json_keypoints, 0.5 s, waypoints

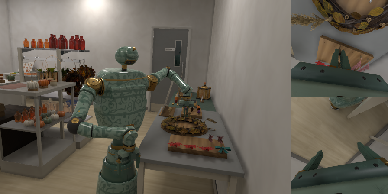R 433 -194 29, 0 0 -100, 0 100 0, 110. L 235 476 179, 20 -17 -97, 64 77 -1, 8. Base. Camera 1323 -789 683, -77 60 -22, 61 79 4
{"right": {"points": [433.2, -193.7, 148.6, 433.4, -258.8, 28.7, 433.3, -128.8, 28.6]}, "left": {"points": [211.8, 496.5, 295.1, 244.4, 486.9, 179.1, 226.5, 465.3, 179.3]}, "base": [0.0, 0.0, 0.000]}

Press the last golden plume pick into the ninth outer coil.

{"right": {"points": [433.4, -193.8, 148.7, 433.7, -258.9, 28.8, 433.6, -128.9, 28.6]}, "left": {"points": [154.3, 628.4, 295.3, 186.3, 639.9, 179.4, 184.6, 613.9, 179.3]}, "base": [-0.1, 0.1, 0.000]}
